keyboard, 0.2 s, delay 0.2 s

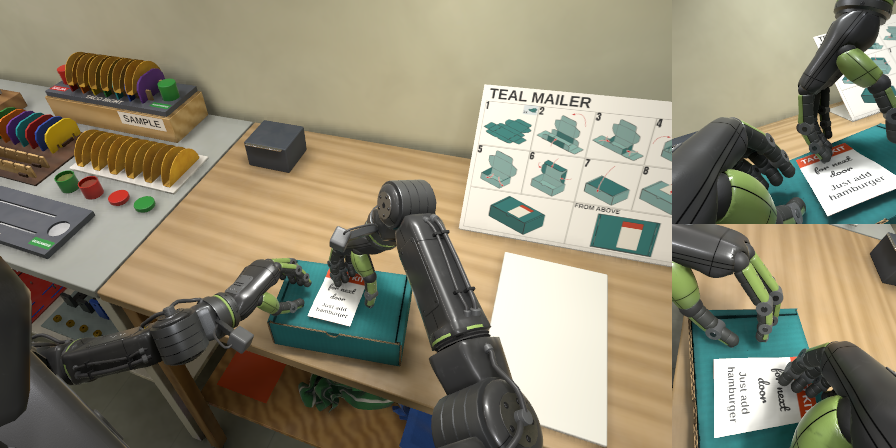R -14 643 503, -2 96 -27, -61 21 77, 64, tips 15 8 124, 21 86 125, 3 89 126, -14 91 122, -27 88 109. L -109 651 506, 58 76 30, -27 53 -81, 20, tips 17 -31 123, 21 -67 125, 4 -67 125, -13 -67 122, -28 -69 109. Base. Camera 1580, -5 69 72, 100 7 0

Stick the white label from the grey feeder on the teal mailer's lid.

R> a6 s19 x1 middle 0 -2 0 ring 0 -2 0 L> z11 thumb -1 2 0
